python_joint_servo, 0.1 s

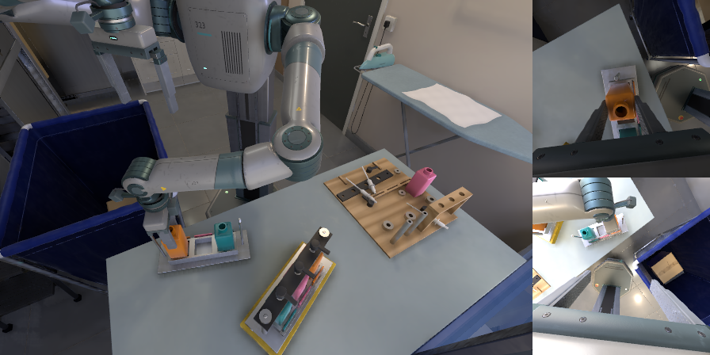R joints 106 25 -79 121 -68 98 -81, 439 -57 471, 0 0 -100, 0 -100 0, 128. L joints 76 17 -94 89 77 -80 11, 610 15 139, 1 -3 -100, -89 -46 0, 54. Torso joints 859. Base. Camera 865 381 789, -64 -20 -74, -30 95 1
right.servo_j([1.856, 0.430, -1.371, 2.104, -1.184, 1.705, -1.416])
right.gripper.move(0.128)
left.servo_j([1.332, 0.295, -1.638, 1.554, 1.335, -1.399, 0.193])
left.gripper.move(0.054)
torso.move(0.859)
base.move(0.000, 0.000, 0.000)

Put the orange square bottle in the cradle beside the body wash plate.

left.servo_j([1.329, 0.292, -1.641, 1.555, 1.328, -1.395, 0.196])
left.gripper.move(0.048)
